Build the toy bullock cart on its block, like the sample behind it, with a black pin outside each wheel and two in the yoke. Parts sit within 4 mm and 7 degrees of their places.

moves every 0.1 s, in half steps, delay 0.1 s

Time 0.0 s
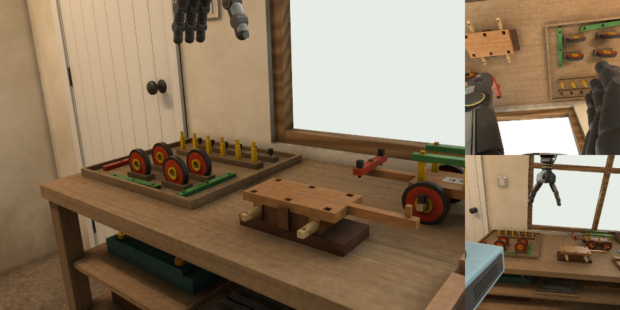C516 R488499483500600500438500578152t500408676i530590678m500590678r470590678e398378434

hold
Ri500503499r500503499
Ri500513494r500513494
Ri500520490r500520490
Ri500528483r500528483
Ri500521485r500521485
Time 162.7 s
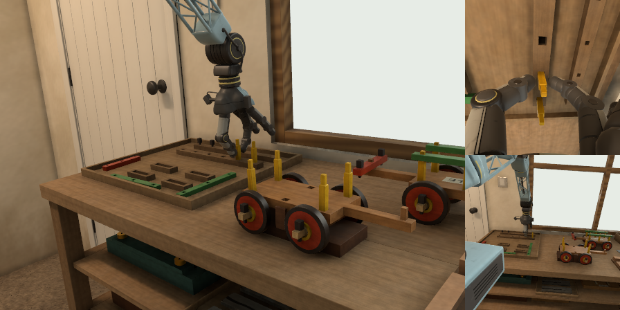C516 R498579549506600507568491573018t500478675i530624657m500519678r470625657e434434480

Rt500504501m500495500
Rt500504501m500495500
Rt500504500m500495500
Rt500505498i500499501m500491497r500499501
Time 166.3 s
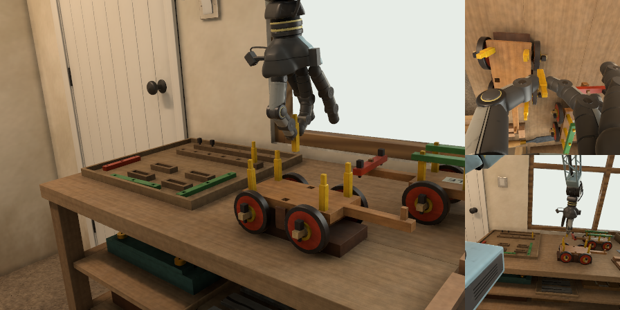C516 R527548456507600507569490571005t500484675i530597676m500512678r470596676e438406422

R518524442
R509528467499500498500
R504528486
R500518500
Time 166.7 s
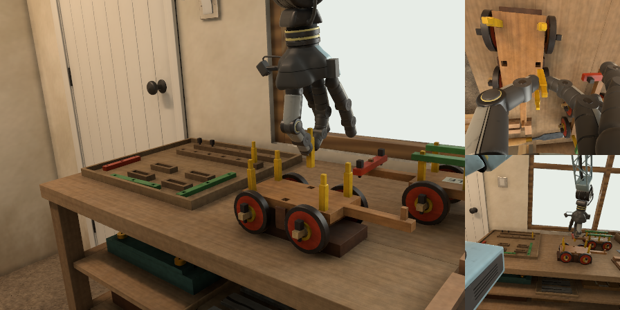C516 R531553444507599507570490571005t500484675i530597676m500512678r470596676e441410415

hold
hold
hold
R497514502
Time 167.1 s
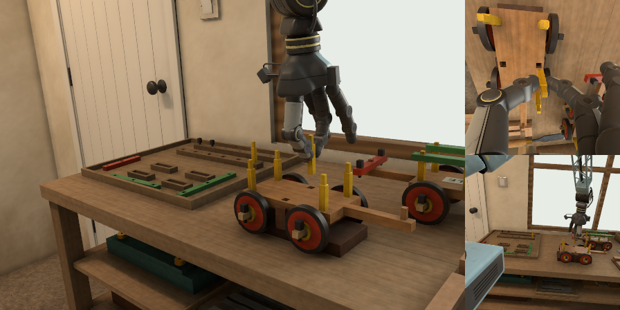C516 R531555444508599507570490571005t500484675i530597676m500512678r470596676e442411416

R495526503502500499500
R497530502503500501500
R497526499
R497524499
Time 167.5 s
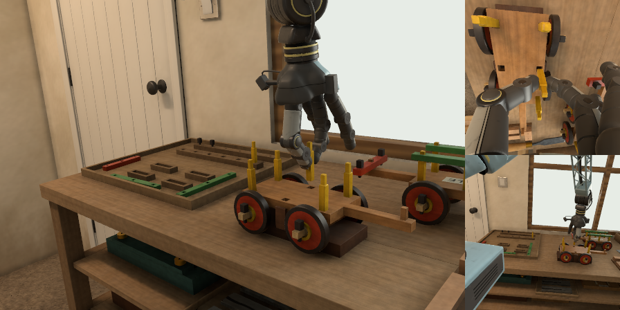C516 R531559444508599508570489571005t500484675i530597676m500512678r470596676e443413415

R498520501
R500516500
R500518500
R498524501
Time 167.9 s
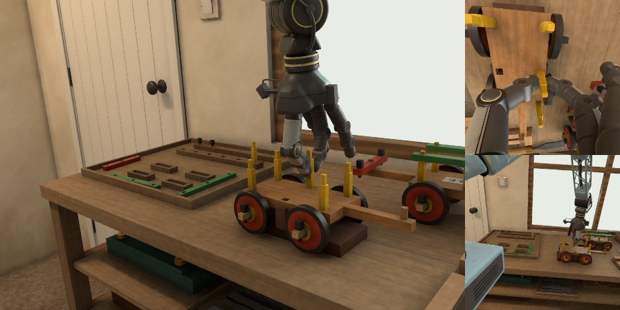C516 R531563444508599508570489571005t500484675i530597676m500512677r470596676e445415415

R498526501
R498518501
R498510501
R498504501
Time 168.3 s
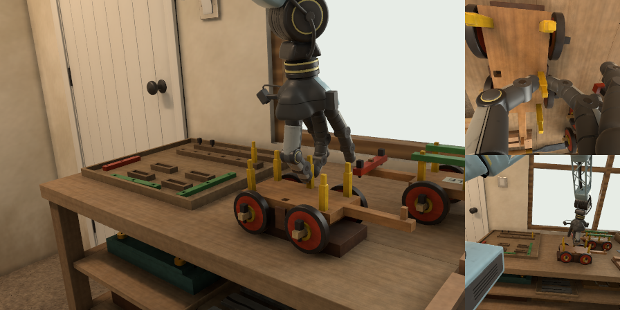C516 R531565444508599508570489571005t500484675i530597676m500512677r470596676e446416416

R498496501
hold
R500496500
hold
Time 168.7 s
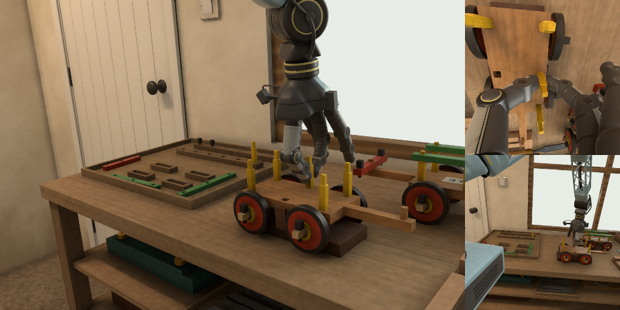C516 R530565444507599508570489571005t500484675i530597676m500512678r470596676e446416416

hold
Rt500519491m500468483
Rt500507497m500488495
Rt500499500m500500501
Rm500501500
hold
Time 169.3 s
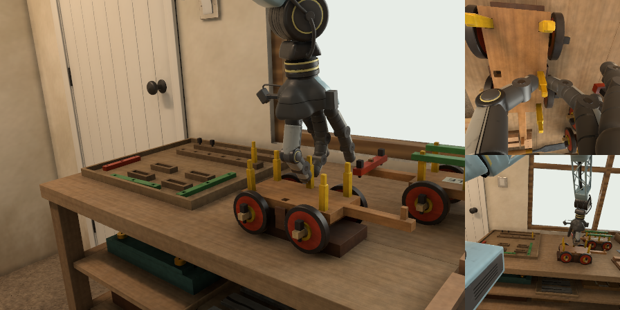C516 R530565444507599508570489571008t500482675i530597676m500514679r470596676e446416416

Rt500500499m500500499
Rt500498499m500502499
Rt500493500i500509495m500508499r500510495
Rt500491500i500516490m500509499r500517490
Rt500494501i500516490m500506500r500517490
Rt500498501i500516489r500515490
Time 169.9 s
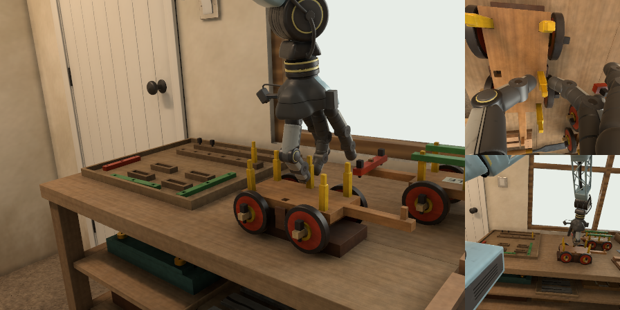C516 R530565444507599508570489571021t500477675i530604672m500521677r470604672e446416416

Rt500501501i500513490m500500501r500513490
Ri500510492r500509492
hold
Rr500505496
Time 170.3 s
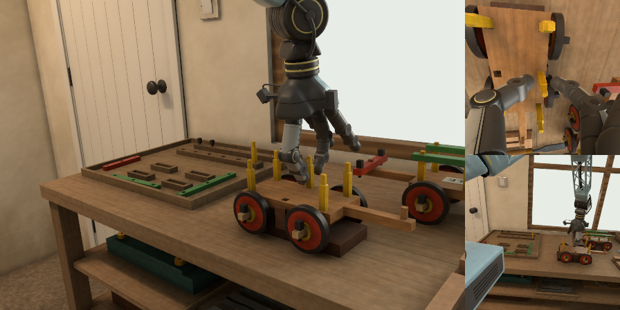C516 R530565444507599508570489571025t500475676i530622659m500523678r470620661e446416416

R500496500r500503497
R500476500
R500450500r500505496
R498428501r500503497
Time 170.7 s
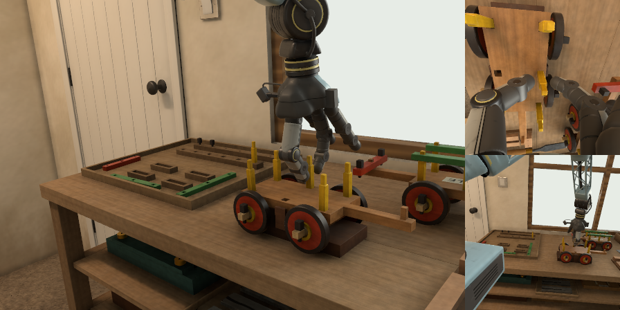C516 R531563444507599508570489571024t500475676i530624658m500523678r470619662e445415415

R499422503
R496442518r500505496
R492470539r500503497e489486513
R486490565
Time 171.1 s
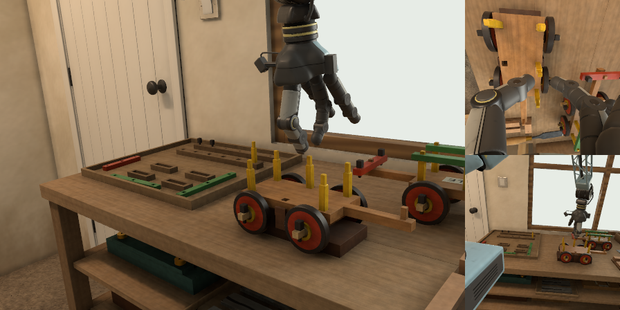C516 R530549445508599508570489571024t500475676i530624657m500523678r470618663e439407415

R481498586r500505496
R476504605r500503497
R474508618498498501500
R473512620r500505496
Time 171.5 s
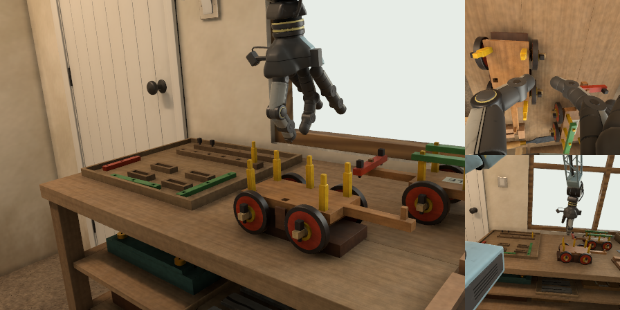C516 R526548462507599508570489571024t500475676i530624657m500523678r470619662e438407424

R472514623500498500500r500504497
R472516623
R472518623500498500500r500505496
R472522623r500504496
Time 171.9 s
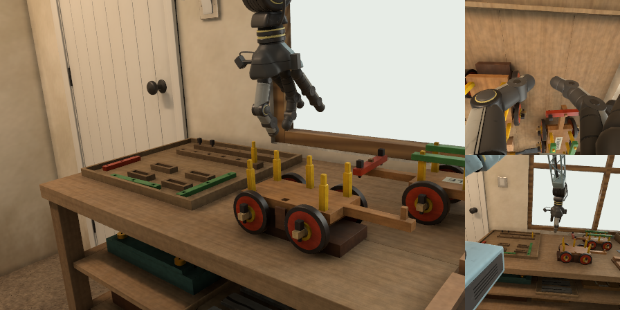C516 R521551487507600507569490572024t500475676i530624657m500523678r470621661e437410439

R472522623500498500500
R473524620r500504497
R473526616
R475528608500498500500r500503497
